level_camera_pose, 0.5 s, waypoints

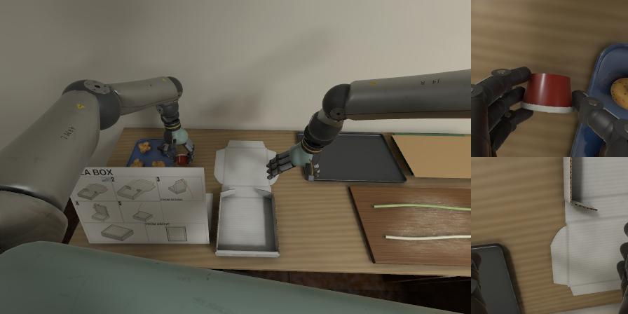R 197 587 350, -10 99 1, -99 -10 3, 126, tips 0 -82 141, 23 81 143, 0 81 143, -23 81 143. L -230 694 487, 5 95 -29, -99 2 -10, 45, tips 0 31 144, 23 -28 146, 0 -32 147, -23 -25 146. Base. Head 9 54. Camera 748, 0 82 58, 100 0 0
R549647338490599501401490503126t500500500i500500500m500500500r500500500 L443674372505595471401502490045t500500500i500500500m500500500r500500500 B500500500 E500500

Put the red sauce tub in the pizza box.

R549647337490599501401490503126 L455664373519598490407521531030t500493499i500502499m500508499
